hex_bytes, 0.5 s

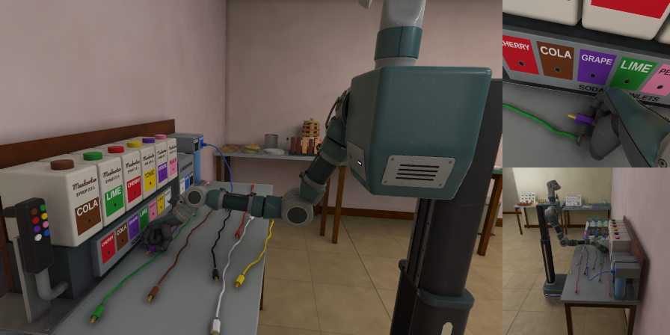R -295 474 780, -14 89 -43, -95 1 32, 3, tips 19 33 106, 18 59 106, 6 43 70, -10 40 61, -21 39 56. Base. Camera 1290, 1 23 97, 100 -3 0

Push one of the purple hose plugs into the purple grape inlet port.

8DD7C262979F80F8E5FFF8028237F17F97F27F78018017CA80280B7DD7F98047E5800800800
